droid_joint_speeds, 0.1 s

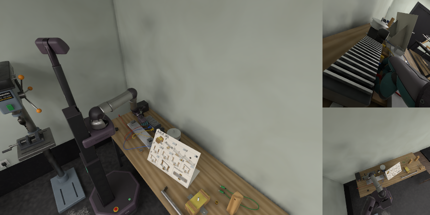R joints -10 86 28 74 97 -78 -6, 536 88 29, 16 -18 -97, -4 -98 17, 0, tips 16 37 105, 18 58 108, 6 45 63, -10 43 56, -22 42 51. Torso joints 860. Base. Camera -167 -1117 1229, 50 65 -57, 78 -62 -3

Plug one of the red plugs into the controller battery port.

[0.00, -0.01, 0.00, 0.03, 0.00, 0.00, 0.02, 1.00, 0.000, 0.000, 0.000, 0.000, 0.000, 0.000, 0.000, 0.000, 0.000, 0.000, 0.000, 0.000, 0.000, 0.000, 0.000, 0.000, 0.000, 0.000, 0.00]
